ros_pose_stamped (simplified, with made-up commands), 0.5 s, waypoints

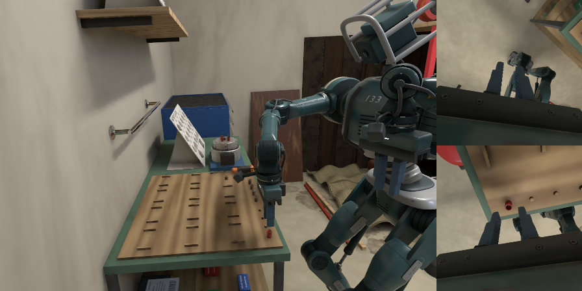R 465 127 72, -1 0 -100, -11 -99 0, 32. L 298 362 266, -1 0 -100, 30 -95 -1, 21. Base. Camera 703 823 536, -13 -94 -30, -99 16 -5
right_pose: {position: {x: 0.4652, y: 0.1274, z: 0.0725}, orientation: {x: 0.999, y: -0.053, z: -0.007, w: 0.000}}
right_gripper: {position: 0.0320}
left_pose: {position: {x: 0.2976, y: 0.3615, z: 0.2663}, orientation: {x: -0.988, y: -0.152, z: 0.003, w: 0.003}}
left_gripper: {position: 0.0210}
base: {forward: 0.0000, left: 0.0000, turn_left: 0.000}

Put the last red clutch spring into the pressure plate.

right_pose: {position: {x: 0.4662, y: 0.1284, z: 0.0342}, orientation: {x: 0.999, y: -0.053, z: -0.004, w: -0.002}}
left_pose: {position: {x: 0.2976, y: 0.3615, z: 0.2664}, orientation: {x: -0.988, y: -0.152, z: 0.004, w: 0.002}}
base: {forward: 0.0001, left: -0.0001, turn_left: 0.000}
